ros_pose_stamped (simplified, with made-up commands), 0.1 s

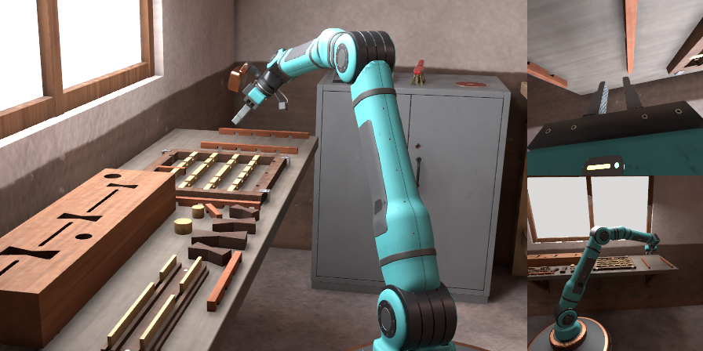R 488 -823 91, 63 -11 -77, 17 99 0, 28. Camera 369 1407 546, 2 -96 -28, -100 -2 1
pose: {position: {x: 0.4877, y: -0.8230, z: 0.0911}, orientation: {x: 0.081, y: 0.936, z: -0.027, w: 0.341}}
gripper: {position: 0.0279}

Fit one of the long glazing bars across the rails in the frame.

pose: {position: {x: 0.4587, y: -0.8819, z: 0.0912}, orientation: {x: 0.082, y: 0.936, z: -0.029, w: 0.342}}
